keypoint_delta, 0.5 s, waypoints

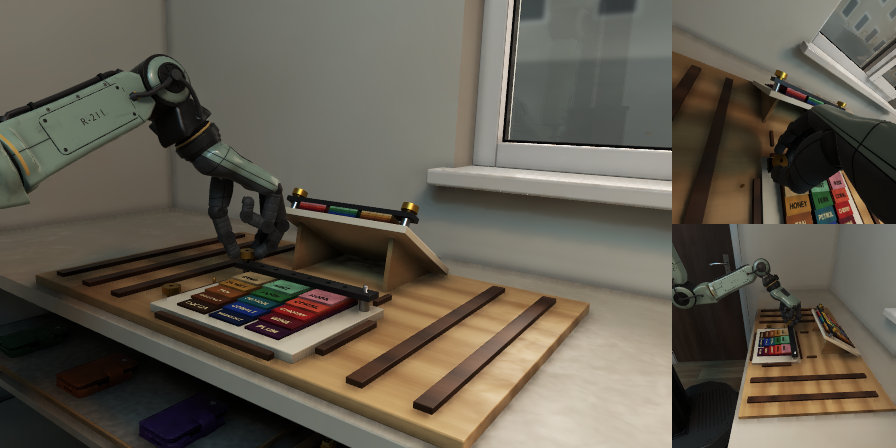R -131 201 814, 0 100 1, 92 -1 40, 17, tips 20 37 148, 31 74 150, 7 74 149, -14 52 68. Camera 277, 0 20 98, 100 -3 0

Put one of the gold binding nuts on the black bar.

R500500501504500525496501471t500500500i501500500m500500501r500500500
